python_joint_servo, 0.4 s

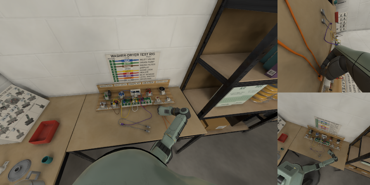R joints 59 25 73 57 -96 -144, 541 -382 841, 70 -16 -70, 24 97 2, 0, tips 19 48 147, 23 63 149, 8 53 79, -13 51 70. Torso joints 645. Base. Head -17 46. Camera 107 -23 1627, 67 -20 -72, -29 -96 0
arm.servo_j([1.026, 0.433, 1.267, 0.998, -1.667, -2.508])
arm.gripper.move(0.000)
arm.move_thumb(0.019, 0.048, 0.147)
arm.move_index(0.023, 0.063, 0.149)
arm.move_middle(0.008, 0.053, 0.079)
arm.move_ring(-0.013, 0.051, 0.070)
torso.move(0.645)
base.move(0.000, 0.000, 0.000)
head.move(-0.296, 0.800)

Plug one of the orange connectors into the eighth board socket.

arm.servo_j([1.009, 0.405, 1.292, 0.999, -1.653, -2.502])
arm.move_thumb(0.020, 0.049, 0.148)
arm.move_index(0.023, 0.062, 0.149)
arm.move_middle(0.008, 0.053, 0.080)
arm.move_ring(-0.013, 0.050, 0.071)
